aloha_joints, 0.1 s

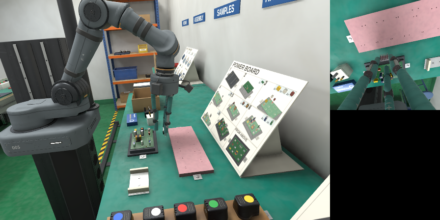R joints -91 9 24 102 -21 71 123, 105 475 67, 0 -12 -99, 86 50 -6, 31. Torso joints 664. Base. Camera 775 440 396, -93 7 -36, 10 99 -7
[-1.590, 0.158, 0.416, 1.785, -0.361, 1.246, 2.140, 0.24, 0.664, 0.000, 0.000, 0.000]

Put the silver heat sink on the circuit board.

[-1.575, 0.169, 0.341, 1.898, -0.353, 1.255, 2.113, 0.19, 0.664, 0.000, 0.000, 0.000]
